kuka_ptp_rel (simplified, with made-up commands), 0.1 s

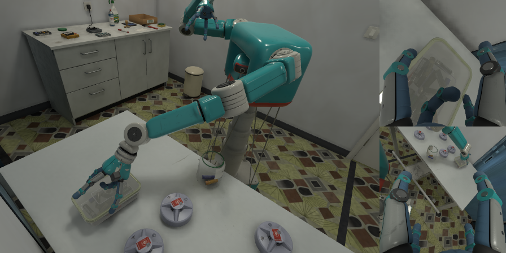R joints 77 37 -19 130 90 -90 135, 322 -29 413, 21 73 -65, 88 -44 -21, 126, tips 0 -73 123, 72 0 123, 0 72 123, -72 0 123. L joints 72 53 -97 40 -109 38 65, 680 584 60, 52 43 -74, 56 48 67, 50, tips 0 80 120, 64 0 125, 0 17 81, -66 0 125. Torso joints 436. Camera 515 966 615, -16 -78 -61, -99 12 10

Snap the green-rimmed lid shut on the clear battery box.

L: PTP_REL {A1 -0.01, A2 0.04, A3 -0.01, A4 0.06, A5 -0.04, A6 -0.01, A7 0.06}
L: GRIP(49.4)
